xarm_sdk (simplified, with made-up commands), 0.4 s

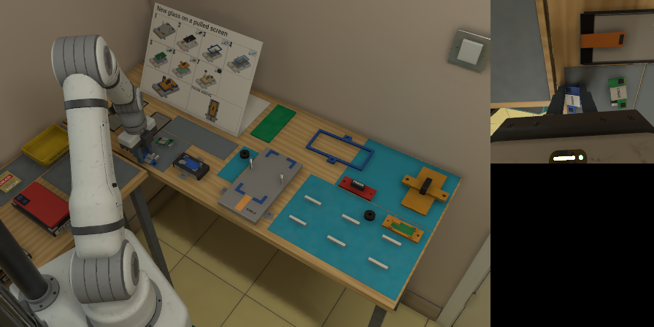R 338 434 12, 1 1 -100, 94 34 1, 26. Camera 26 -551 1063, 38 55 -75, 80 -61 -4
arm.set_servo_cartesian([338.3, 433.9, 11.9, 179.4, -0.4, 110.1])
arm.set_gripper_position(202)

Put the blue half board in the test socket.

arm.set_servo_cartesian([336.8, 440.3, 12.8, 179.4, -0.4, 110.1])
arm.set_gripper_position(164)
